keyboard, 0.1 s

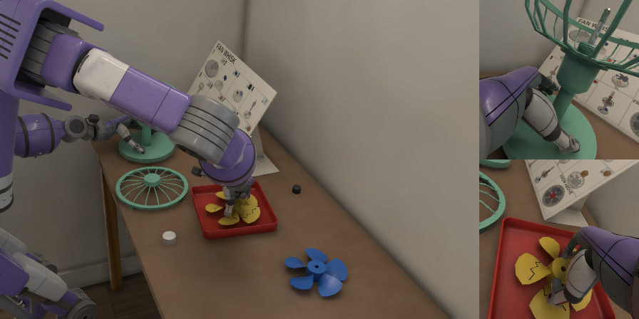R 39 803 1040, 0 100 0, 28 0 96, 23, tips 17 20 107, 17 72 107, 6 45 62, -10 43 56. L -224 781 1323, 86 49 -9, -21 19 -96, 96, tips 18 7 123, 21 -106 124, 4 -106 125, -12 -107 122. Base. Camera 822, 4 53 85, 100 -7 0

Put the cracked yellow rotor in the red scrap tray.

R> x1 thumb 0 -2 0 index 0 2 1
